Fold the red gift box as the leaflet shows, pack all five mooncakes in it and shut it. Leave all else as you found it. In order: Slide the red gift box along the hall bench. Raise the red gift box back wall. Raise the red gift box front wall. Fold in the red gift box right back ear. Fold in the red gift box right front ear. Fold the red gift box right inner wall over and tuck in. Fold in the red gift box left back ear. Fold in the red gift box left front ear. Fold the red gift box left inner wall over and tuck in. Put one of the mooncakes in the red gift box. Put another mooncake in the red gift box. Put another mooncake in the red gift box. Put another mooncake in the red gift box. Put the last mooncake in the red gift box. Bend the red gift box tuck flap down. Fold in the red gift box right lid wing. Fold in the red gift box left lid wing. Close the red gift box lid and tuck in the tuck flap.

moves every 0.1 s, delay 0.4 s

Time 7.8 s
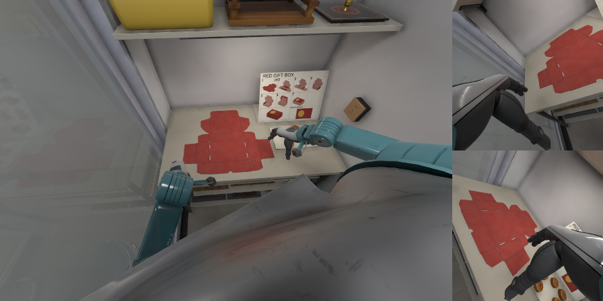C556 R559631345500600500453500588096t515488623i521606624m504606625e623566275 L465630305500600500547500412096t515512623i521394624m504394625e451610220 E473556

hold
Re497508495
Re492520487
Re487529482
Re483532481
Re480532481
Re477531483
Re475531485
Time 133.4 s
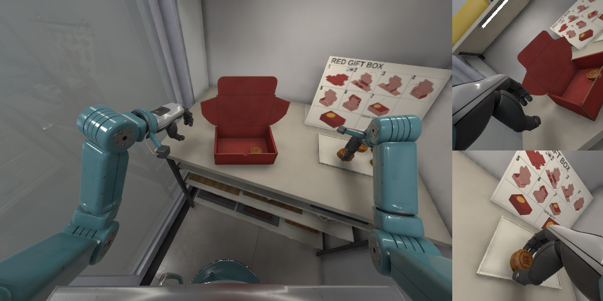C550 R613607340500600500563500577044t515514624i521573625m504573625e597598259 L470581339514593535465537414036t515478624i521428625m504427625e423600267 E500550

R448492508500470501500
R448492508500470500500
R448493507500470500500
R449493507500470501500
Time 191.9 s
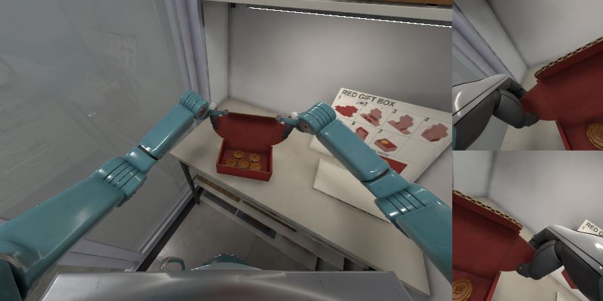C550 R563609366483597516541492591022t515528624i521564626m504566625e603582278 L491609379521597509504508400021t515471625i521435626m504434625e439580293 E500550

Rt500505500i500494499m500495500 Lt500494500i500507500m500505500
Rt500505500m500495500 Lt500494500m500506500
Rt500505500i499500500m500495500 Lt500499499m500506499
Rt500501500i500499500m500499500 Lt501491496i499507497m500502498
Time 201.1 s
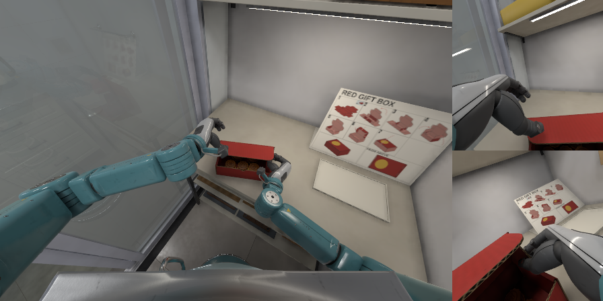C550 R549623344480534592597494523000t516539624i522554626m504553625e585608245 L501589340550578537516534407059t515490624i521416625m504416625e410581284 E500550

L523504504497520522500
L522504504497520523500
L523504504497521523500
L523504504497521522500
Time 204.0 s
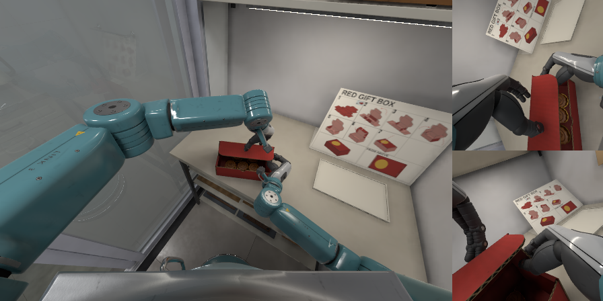C550 R549623344481533593597495522000t515537624i522552626m505551624e584609245 L528603343471595511423484439060t515491624i521416625m504416625e453549305 E500550

Rt500497499i500503499m500504500
Rt500491500i500512500m500510501
Rt501487500i500516500m500515501
Rt501486500i500516500m500517501 Lt501500500
Rt501491500
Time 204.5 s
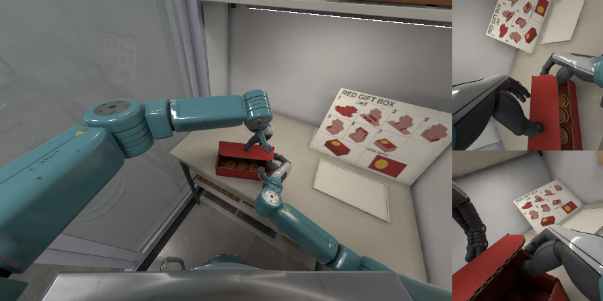C550 R549622345481533593597495522004t514535624i521555626m505553624e584609245 L528603343471595511423484439060t515491624i521416625m504416625e453549305 E500550

Rt500496500
Rm499502500
hold
hold
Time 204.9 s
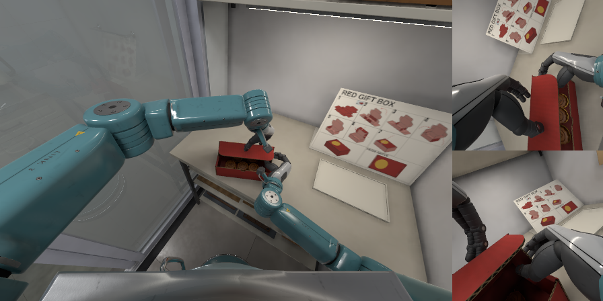C550 R549622344481533592597495522030t515523624i521569625m505568625e584609245 L528603343471595511423484439060t515491624i521416625m504416625e453549305 E500550

R501499494498498500500
R502499485498498499500
R504496475
R506490468499499500500
R515487474497493499500e534487482
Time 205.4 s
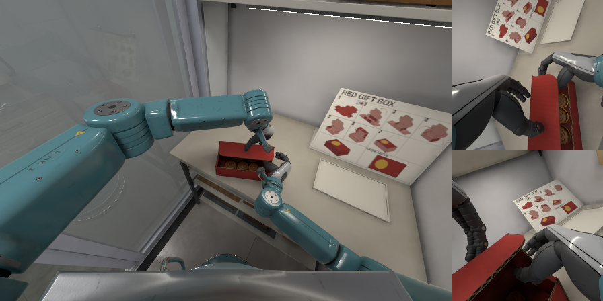C550 R549623344481533592597495522040t515519624i521574625m504574625e584609245 L528604343471595511423484439060t515491624i521416625m504416625e453549305 E500550

R527486489493484496500e557472492
R530486506490478494500e565460505 L501502499500499499500
R524488518488476493500e558454516 L501505496500497498500
R516490529488475493500e545454525 L500507494500496497500t499500500
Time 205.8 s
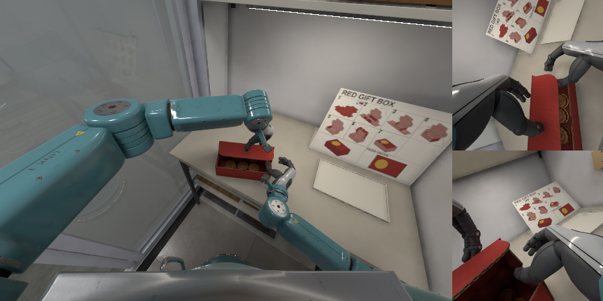C550 R550620335479535591597494525040t515519624i521574625m504574625e589608237 L528604343471595511423484439060t515491624i521416625m504416625e453549305 E500550

R511492537488475494500e533457531 L500507493501495497500
R509494541488476494500e524460535 L501508494501495497500
R509495542488476494500e516461538 L502508494500495497500
R507495532492482496500 L502508494500495497500
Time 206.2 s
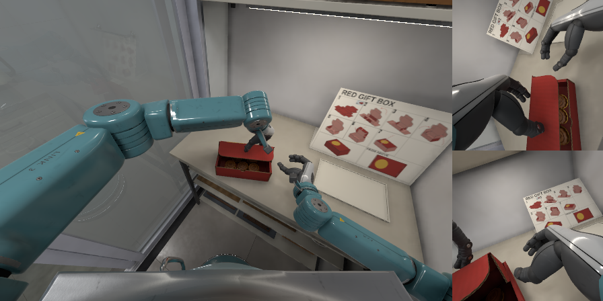C550 R560615335458549576585493552040t515519624i521574625m504574625e614593238 L528604343473596510424485437060t515491624i521416625m504416625e452549305 E500550

R504496515 L501507493500495497500t501500500i501500500
R501500503499498500500 L500505494500497498500
R500500500 L500503497500499499500
Li501501501
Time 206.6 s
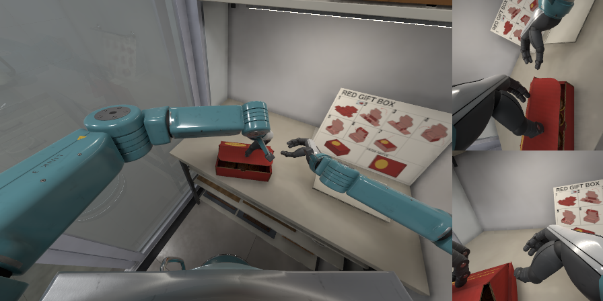C550 R564613350441565548561497580040t515519624i521574625m504574625e624576253 L529607340476597510428489431060t515491624i520416625m504416625e451552305 E500550

L500501500
Rt500499500i500501500m500501500 Li501501501
R496502502497494498500t500494500i500507500m500507500 L501501499
R489504505492484496500t500488500i500512500m500512500 L502501497499500501500i501501500
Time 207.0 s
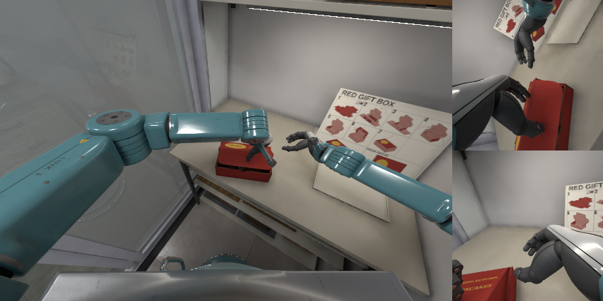C550 R565612354438567541554499584040t515519624i521574625m504574625e625572256 L529609338479597509431492428061t515491624i521415625m504416625e450554305 E500550

R486504507489478494500t500484500i500516500m500516500 L503501496
R485503507489476494500t500482500i500517500m500517500
R484504507489476494500t500482499i500514500m500518500 Li501501499
R484504507489476494500t500482497i500517497m500518499
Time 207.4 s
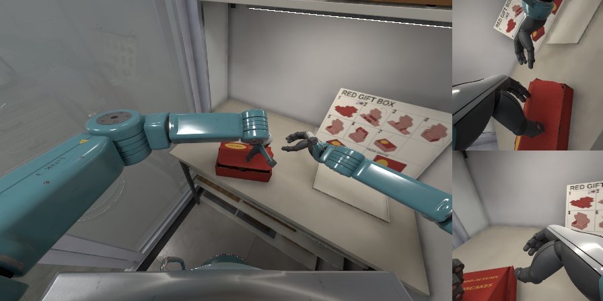C550 R564613354437568538552500586043t515518624i521576625m504576625e625572257 L529609338479597509431492428060t515491624i521415626m504416625e450554304 E500550

R483504507489476494500t500484495i500516495m500516496
R482504507489475494500m500510497
R481505506489475494500
R481505506489476494500
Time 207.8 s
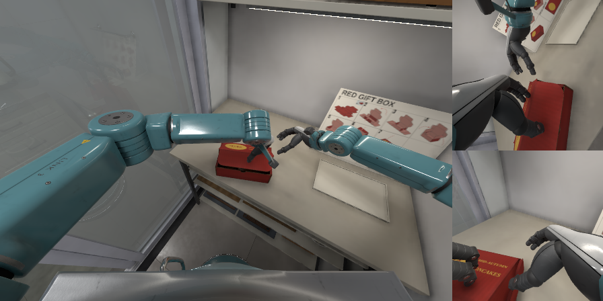C550 R557615356436577505521511597083t515498624i521596626m504597625e623563269 L530609337479597508431491428060t515491624i521415626m504416625e451554304 E500550

R486511504492482495500
R493520501 Li500502500
R499528498500498499500
R501530498
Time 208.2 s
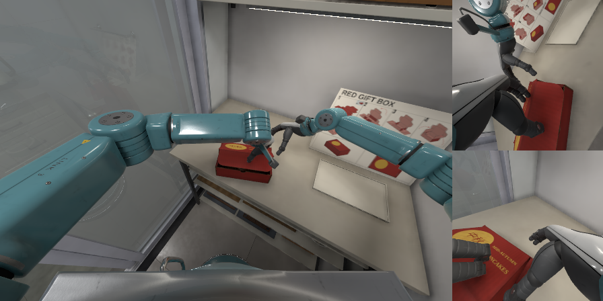C550 R550617357448580471488527596096t515483620i521612621m504612622e612562284 L530609337479597508431491428060t515491624i522415625m504416625e451554304 E500550

R500522496 L498502500503498497500i500502501
R499510492 L496505501509495492500
R499502492 L495507501512493488500
L495508501513493487500i500499500
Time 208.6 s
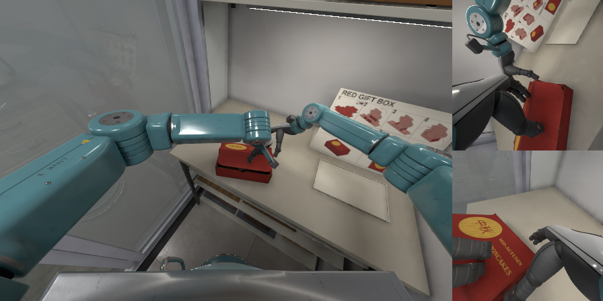C550 R547625357457580457474534590096t515482619i521612621m504612622e602565290 L530609337479597508431491428060t515491624i522416625m504416625e451554304 E500550

L497512505512493488500
L499516509511494489500t499499500
L501518513508496493500
L503518517502500499500
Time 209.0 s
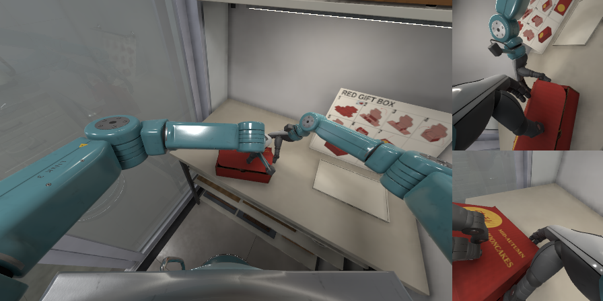C550 R547630355457580458474534590096t515482619i521612621m504612622e602568289 L529611338488598517436505424059t515491624i521417626m504416625e446558304 E500550

Ri500498501 L504515516498503502500t500495501
Ri501496502m501499500 L503510513497504502500e506495502
L501509505500504500500t500491501e499499501
Ri501494502e501497501 L499510498504505496500t500489500e491508497
